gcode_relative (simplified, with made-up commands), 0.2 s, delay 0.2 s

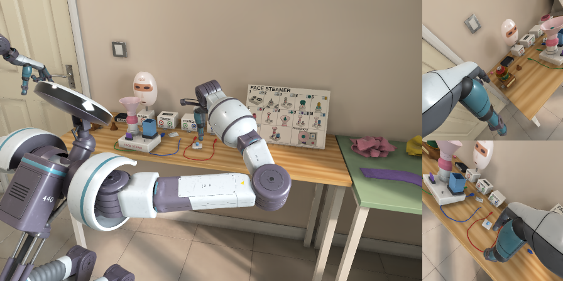R 659 -216 144, 0 0 -100, 82 57 0, 36, tips 21 19 153, 21 97 155, 9 54 92. L 454 557 275, 1 -1 -100, -100 3 -1, 85, tips 21 14 152, 22 -129 153, 8 -54 94. Base. Camera -417 -834 722, 79 41 -44, 47 -88 3

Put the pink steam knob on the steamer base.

T1 G91 G1 X0.0 Y0.0 Z0.0 A0.0 B0.0 C0.0 S36.8
T2 G91 G1 X3.8 Y0.6 Z0.6 A0.0 B-0.4 C-1.2 S85.4
